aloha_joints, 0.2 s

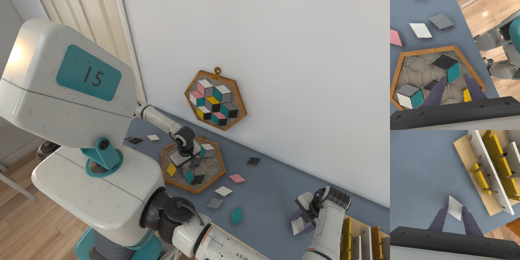R joints 65 99 -72 86 -86 84 31, 317 -633 44, 0 0 -100, -68 -73 0, 43. L joints 95 -8 -93 92 -86 86 -14, 321 -120 63, 0 0 -100, -91 41 0, 58. Torso joints 313. Base. Camera -75 -358 834, 62 31 -72, 45 -89 0
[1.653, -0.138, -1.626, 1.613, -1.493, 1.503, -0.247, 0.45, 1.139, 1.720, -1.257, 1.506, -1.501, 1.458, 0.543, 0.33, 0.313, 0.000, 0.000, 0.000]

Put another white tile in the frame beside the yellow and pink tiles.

[1.681, 0.004, -1.606, 1.746, -1.469, 1.521, -0.151, 0.45, 1.278, 1.728, -1.281, 1.628, -1.525, 1.564, 0.614, 0.26, 0.314, 0.000, 0.000, 0.000]
